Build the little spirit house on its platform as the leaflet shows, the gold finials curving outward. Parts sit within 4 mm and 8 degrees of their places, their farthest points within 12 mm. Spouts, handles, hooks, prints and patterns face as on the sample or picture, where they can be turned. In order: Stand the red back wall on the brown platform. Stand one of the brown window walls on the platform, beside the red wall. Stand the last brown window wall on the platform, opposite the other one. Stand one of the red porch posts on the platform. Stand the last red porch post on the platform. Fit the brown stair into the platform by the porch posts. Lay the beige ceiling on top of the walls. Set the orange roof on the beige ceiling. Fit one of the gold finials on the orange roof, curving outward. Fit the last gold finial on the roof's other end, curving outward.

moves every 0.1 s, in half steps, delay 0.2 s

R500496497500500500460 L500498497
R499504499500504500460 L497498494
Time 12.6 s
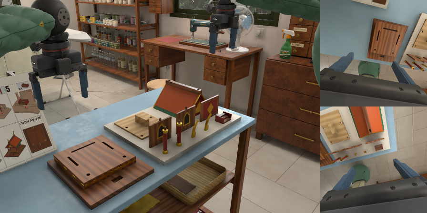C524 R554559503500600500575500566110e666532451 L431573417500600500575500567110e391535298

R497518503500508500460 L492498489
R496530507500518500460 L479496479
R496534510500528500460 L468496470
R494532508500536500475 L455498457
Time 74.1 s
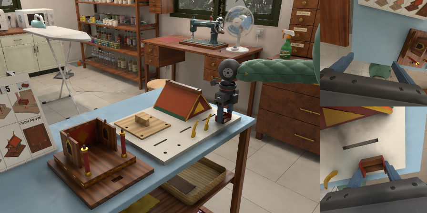C524 R564634508500600500572500569059e678570454 L384573375500600500575500566110e382546251

R479418479e482472510
R463416466e469470517
R445424447e462468521
R432444435e452468525
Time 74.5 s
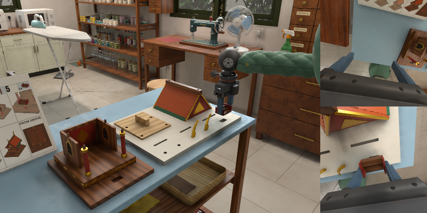C524 R563624507500600500572501569059e677567454 L384573375500600500575500567110e382546251

R421460426e442468529
R417476422e438470531
R416488420e431472532
R417494419e429472531
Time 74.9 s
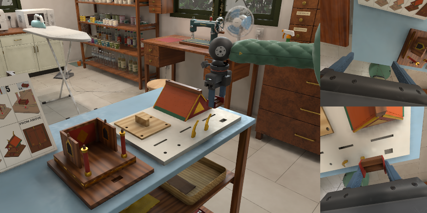C524 R551611497500600500572500569059e670561457 L384573375500600500575500567110e382546251

R416500420e423472531
R414500419e418472531
R416502420e414474529
R417502419e409474528
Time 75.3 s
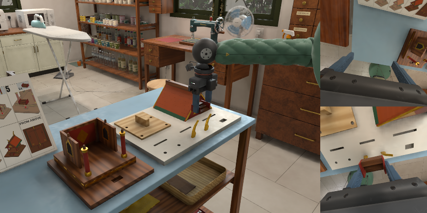C524 R532609479500600500572500569059e657555463 L384573375500600500575500566110e382546251

R414502419e402474526
R417502422e402478523
R417504419e394480521
R418504420e392478516
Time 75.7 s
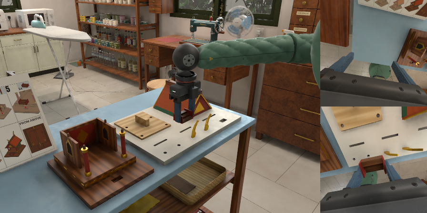C524 R515610463500600500572500569059e641549467 L384573375500600500575500566110e382546251

R417506422e390480514
R416508420e384484511
R416510420e383490506
R417512422e384490502
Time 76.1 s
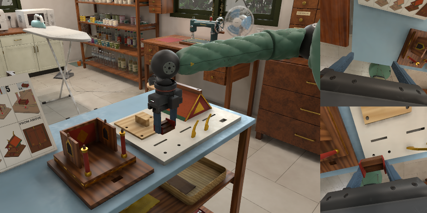C524 R497612446500600500572500569059e621544470 L383573375500600500575500566110e382546251

R417518422
R418520423
R424530426e381508491
R428538430e388514489
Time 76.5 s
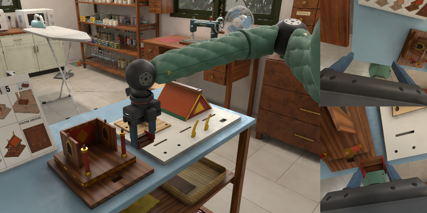C524 R480615430500600500572500569059e598540470 L383573375500600500575500566110e382546251

R445546447e410522491
R465550464e436526495
R486544483e463528500
R497528494
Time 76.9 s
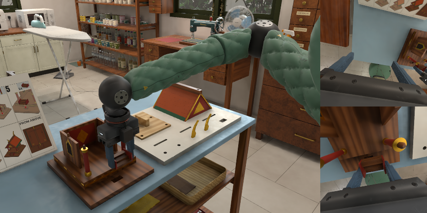C524 R465623416501600500572500569059e577542468 L383573375500600500575500566110e382546251

R503512500
R503502500
hold
hold
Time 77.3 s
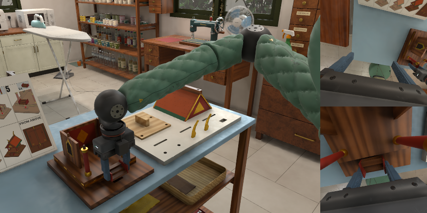C524 R463630414500600500572500569059e573545468 L383573375500600500575500566110e382546251

hold
hold
R504498501
R506498503
hold
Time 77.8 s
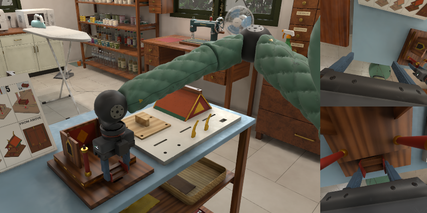C524 R463630414500600500572500569059e573545468 L383573375500600500575500567110e382546251

hold
hold
R501502499
R501508499
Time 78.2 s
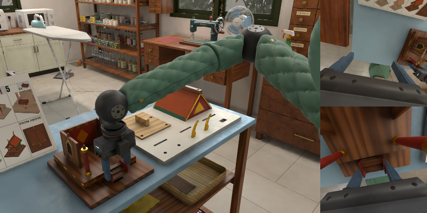C524 R463630414500600500572500569059e574545468 L383573375500600500575500566110e382546251

R503514500
R503514500
R503514500
R503514500
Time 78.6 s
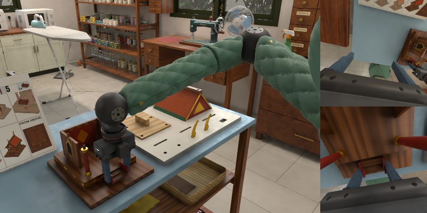C524 R463633414500600500572500569059e573546469 L383573375500600500575500566110e382546251

R504518499
R504518499
hold
hold
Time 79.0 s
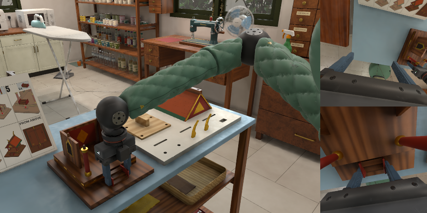C524 R463635414500600500572500569059e573548469 L383573374500600500575500567110e382546251

R503506500
R503500500499500499515
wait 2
R503498497
R503492497
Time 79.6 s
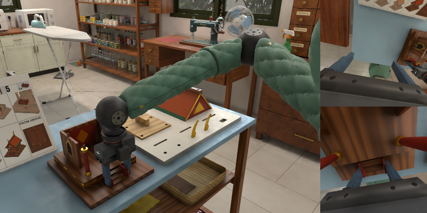C524 R463635414500600500572500569069e573548469 L383573375500600500575500567110e382546251

R503480497
R503464500
R503434503e504468493
R503408506
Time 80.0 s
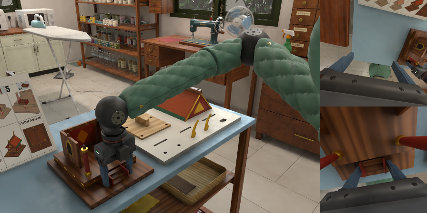C524 R463634414500600499572500569074e573548469 L383573375500600500575500566110e382546251

R504390513
R507390521
R510398538e524468493
R510412552e527474496
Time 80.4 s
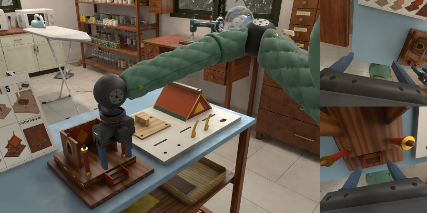C524 R463620415500600499572500569074e577539467 L383573375500600500575500566110e382546251

R512432569e531488500
R516454582
R519478596
R521498606501502501468
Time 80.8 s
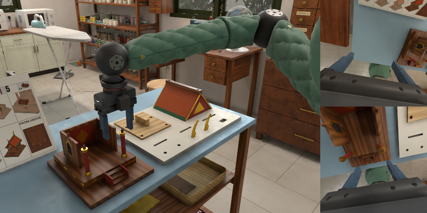C524 R465600425500600499572500569074e584533467 L383573375500600500575500566110e382546251

R521518612e528532514
R521530609e523528511
R521538606
R521544606
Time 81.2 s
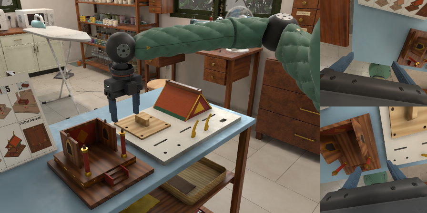C524 R468598444500600499573501569074e593537469 L383573375500600500575500567110e382546251

R519546605
R521546606
R521546606e499538510
R519544602e496530507
